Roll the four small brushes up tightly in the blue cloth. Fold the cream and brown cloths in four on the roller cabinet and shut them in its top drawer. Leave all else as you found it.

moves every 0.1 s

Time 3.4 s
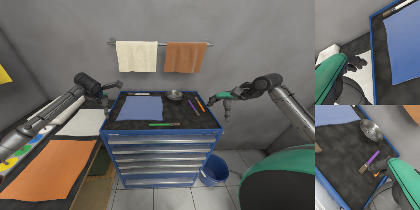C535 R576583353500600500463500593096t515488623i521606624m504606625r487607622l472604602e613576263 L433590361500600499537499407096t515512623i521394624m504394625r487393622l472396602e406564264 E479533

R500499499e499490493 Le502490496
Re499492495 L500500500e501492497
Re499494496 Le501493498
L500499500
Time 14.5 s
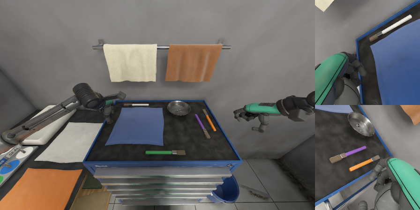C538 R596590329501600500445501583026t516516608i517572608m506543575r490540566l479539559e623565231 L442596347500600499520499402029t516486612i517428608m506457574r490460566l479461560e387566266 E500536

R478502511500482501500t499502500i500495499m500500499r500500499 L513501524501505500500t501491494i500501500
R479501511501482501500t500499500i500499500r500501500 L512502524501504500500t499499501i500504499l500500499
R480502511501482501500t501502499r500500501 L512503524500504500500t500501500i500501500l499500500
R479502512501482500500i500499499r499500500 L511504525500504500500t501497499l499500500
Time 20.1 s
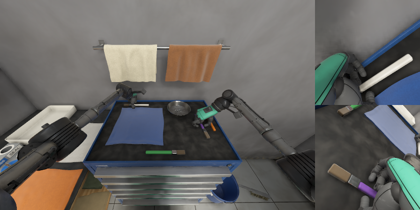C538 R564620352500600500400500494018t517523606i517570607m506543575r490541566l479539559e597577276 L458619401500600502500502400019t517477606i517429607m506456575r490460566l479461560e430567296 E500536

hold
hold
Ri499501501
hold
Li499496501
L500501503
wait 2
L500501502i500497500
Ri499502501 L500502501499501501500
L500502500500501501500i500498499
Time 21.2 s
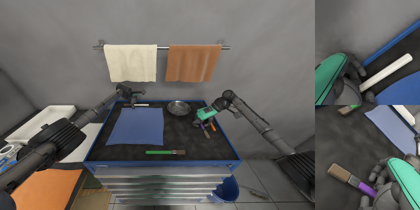C538 R564620352499600500400499494018t517524606i517570607m506543575r490541566l479539559e597577276 L458619401500600502499502400020t517477606i516428608m506456575r490460566l479461560e430568296 E500536

L500502499
L500501499500500500500
hold
Rt500499500i499502502 L500501499i500501500
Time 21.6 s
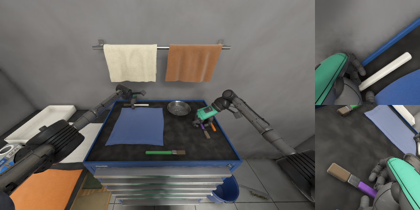C538 R564620352499600500400499494018t517524606i517570607m506543575r490541566l479539559e597577276 L458620400499600503499503400021t517477606i517427607m506456575r490460566l479461560e428569295 E500536

Li500502500
L500502500i500503500
hold
hold
L500502500
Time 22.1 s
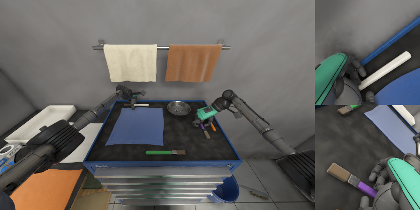C538 R564620352499600500400499494019t517523606i517570607m506543575r490541566l479539559e597577276 L458620400499600503499503400019t517477606i517429607m506456575r490460566l479461560e428569295 E500536

hold
hold
L500502501t500499501
Ri499502502
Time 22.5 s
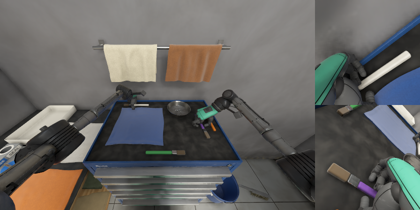C538 R564620352499600500400499494019t517523606i517570607m506543575r490541566l479539559e597577276 L458620400499600503499503400019t517477606i517430607m506456575r490460566l479461560e428569295 E500536

hold
hold
Rt500503500i500498501 Lt500498500i500503500
Rt500505500i500495500 Lt501496500i501505500
R500502500i501495500
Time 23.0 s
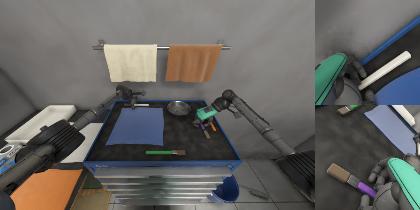C538 R564620352499600500400499494014t517526606i517568607m506543575r490541566l479539559e597577276 L458620400500600503499503400015t517474606i517433607m506456575r490460566l479461560e429569295 E500536

Ri501495500 Lt501497500i501505500
R501501500t501502500i501495500 Lt500498500i500505500
L500501500t500498500i500505500
Rt500502500i500496501 Lt500497500i500505500
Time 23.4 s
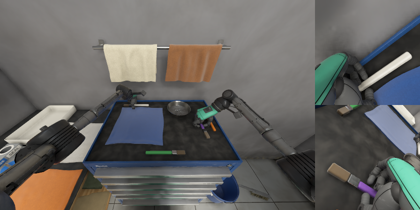C538 R564620352500600500400500494009t518529606i518563607m506543575r490541566l479539559e597577276 L458620400499600503499503400009t517472606i518438608m506457575r490460566l479461560e428569295 E500536

Rt500503500i500496501 L500501500t500497500i500505500
R500502500t500503500i500496501 Lt500496501i500505500
Rt500504500i500495500 Lt500496501i501505500
R501501501i500495500 Lt500499501i500501500
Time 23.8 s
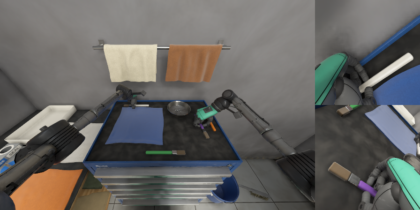C538 R564620352499600500400499494004t517532607i518559608m506543575r490541566l479539559e597577276 L458620400500600503499503400004t517468607i518442609m506457575r490460566l479461560e429569295 E500536

Rt500499500i500499500 Lt501498499i501503498m500500499r500500499l500500499
R501502501t500501498i500498498m500500498r500500499l500500499 Lt501496498i501505497m500500497r500500497l500500497
Rt501503498i501497498m500500497r500500497l500500497
R500501500t501505498m500500497 Lm500500497r500500497
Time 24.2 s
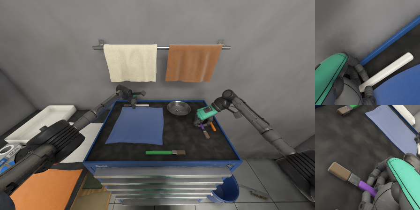C538 R564620352500600500400500494003t518533606i519558607m506543572r490540564l478539558e597577276 L458620400499600503499503400003t518467606i519442608m506456572r490460564l479461557e428569295 E500536

Rt500503499m500500497r500500497 Lm500500497r500500497l501499497
Ri500496499m500500497r500500497l501501498 Lm500500497
Rm500500497l501501498 Li501506498m500500497r500500497
R500502500m500500497r500500497l501501498 Lm500500497r500500497l500499498
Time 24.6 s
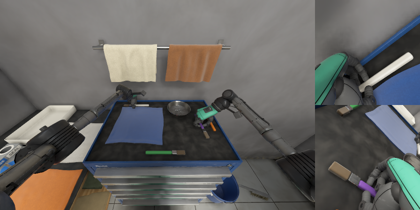C538 R564620352500600500400500494002t518533606i518558608m506543569r490540561l479540555e597577276 L458620400499600503499503400003t518467606i519442609m506456568r491460560l479460554e428569295 E500536

Rm500500497r500500497l500500498
R500501500 Lt500497498m500500497r499499498
Rm500501498r500501498l500501498
L500502500
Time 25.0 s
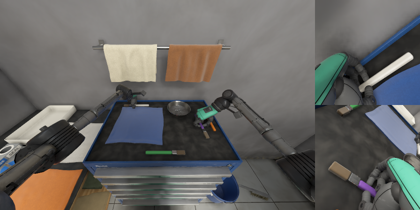C538 R564620352500600500400500494003t518533606i518558608m506544566r490541558l479541552e597577276 L458620400499600503499503400003t518467606i519442609m506456565r490459558l479459553e428569295 E500536

hold
Rm500500499r499501499 Lm500499499r500499499l500499499
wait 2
R500498500 L500498500
R500494500 L500494500
R500491501 L500491500
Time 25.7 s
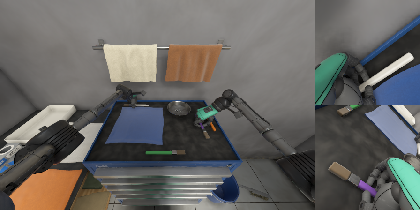C538 R564619352500600500400500494003t518533606i518558608m506544565r490542557l478542552e597576275 L458620400499600503499503400003t518467606i519442609m506455564r490459558l478458552e428569294 E500536

R500490500 L500490499500500499500
R499490500 L500490498
R499489499 L500489496
R497487499500503500500 L502489491499500500500
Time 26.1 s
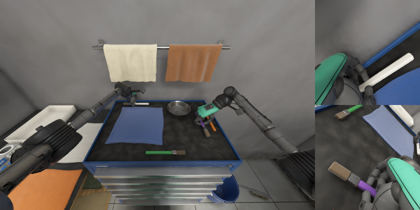C538 R564615352500600500400500494003t518533606i518558608m506544565r490542557l478542552e598575276 L458616399500600503499503400003t518467606i519442609m506455564r490459558l478458552e426568294 E500536

R496484498500506500500 L503490486
R494482497500510500500 L504490479498500500500
R492482497500513500500 L504490473498500500500
R489486496500515500500 L506492466
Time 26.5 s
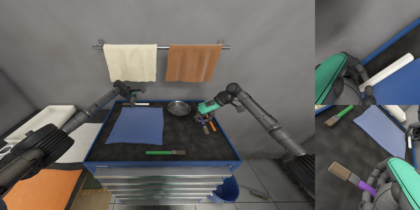C538 R561609351500600500400500507003t518533606i518558608m506544565r490542557l478542552e600575273 L459612391500600501499501400003t518467606i519442609m506455564r490459558l478458552e420570291 E500536

R487491496500516500500 L508495462
R486495496500516500500 L509498458
R485497495500516501500 L509499456e477508482
R484498495500516501500 L510500455
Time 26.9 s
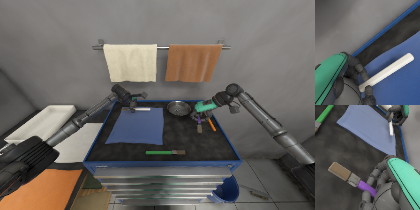C538 R556606350500600500404500528003t518533606i518558608m506544565r490542557l478542552e603577269 L463610375500600501500501400003t518467606i519442609m506455564r490459558l478458552e410575283 E500536

R485498495500517500500 L510500455
R485499496500517500500 L510501456
R485499495500516500500 L508502458
R484499495500516501500 L507505463
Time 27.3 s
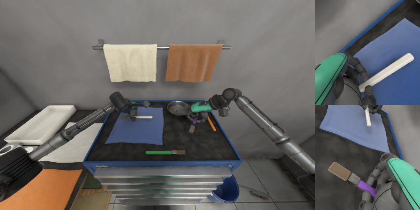C538 R550606348500600500413500550003t518533606i518558608m506544565r490542557l478542552e604579265 L466610358500600501500501400003t518467606i519442609m506455564r490459558l478458552e403578276 E500536

R484498495501516501500 L506507469
R485498496501516500500 L505509474
R486499496500515500500 L504510479
R490499498500510500500 L502507487
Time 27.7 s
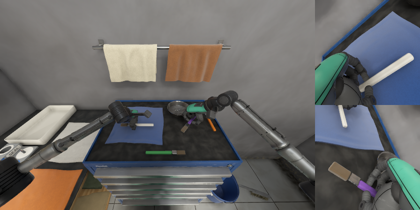C538 R544605346500600500427500568003t518533606i518558608m506544565r490542557l478542552e604581263 L468614347500600501499501400003t518467606i519442609m506455564r490459558l478458552e400580271 E500536

hold
hold
L500500501499500500500
R501500500500500500500
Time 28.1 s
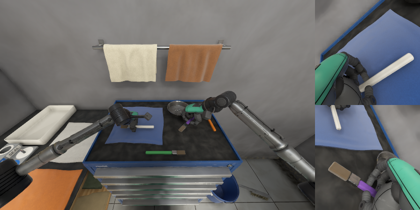C538 R542605346500600500429500571003t518533606i518558608m506544565r490542557l478542552e604581263 L469615345500600500499500400003t518467606i519442609m506455564r490459558l478458552e400580271 E500536

hold
hold
hold
R500500498
hold
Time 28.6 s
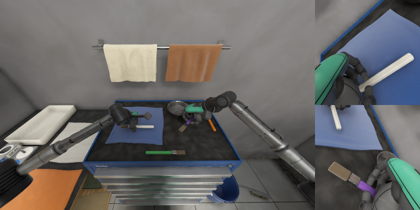C538 R543605346500600500429500571003t518533606i518558608m506544565r490542557l478542552e604581263 L468614345500600500499500400003t518467606i519442609m506455564r490459558l478458552e400580271 E500536

hold
hold
L500501499
L500503499
L500505499
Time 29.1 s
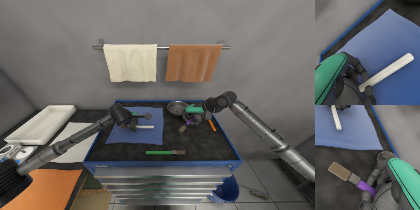C538 R543605346500600500429500571003t518533606i518558608m506544565r490542557l478542552e604581263 L469615345500600500499500400003t518467606i519442609m506455564r490459558l478458552e400580271 E500536

L500506500
Ri501495497 L500506500501499499500e498499499
L500506500
L500505500
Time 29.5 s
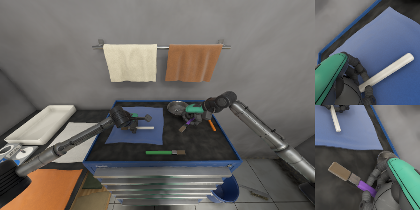C538 R543605346500600500429500571003t518533606i518558608m506544565r490542557l478542552e604581263 L469617345501600500500500400003t518467606i519442609m506455564r490459558l478458552e400580270 E500536

L500504500
L500503500
L500503500
L500504499
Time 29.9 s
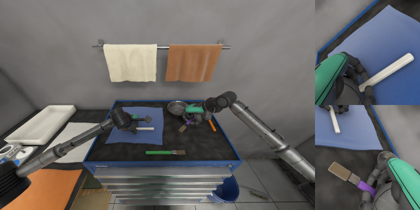C538 R543605346500600500429500571003t518533606i518558608m506544565r490542557l478542552e604581263 L469619345501600500500500400003t518467606i519442609m506455564r490459558l478458552e400581270 E500536

L500499500
hold
hold
hold
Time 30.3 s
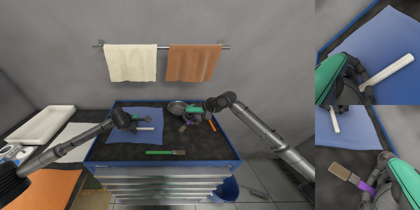C538 R543605346500600500429500571003t518533606i518558608m506544565r490542557l478542552e604581263 L469619345501600500500500400003t518467606i519442609m506455564r490459558l478458552e400581270 E500536

hold
hold
Lt500497499r500499500
Lt500499499i500502499
Lt500501500i500499500r500501500
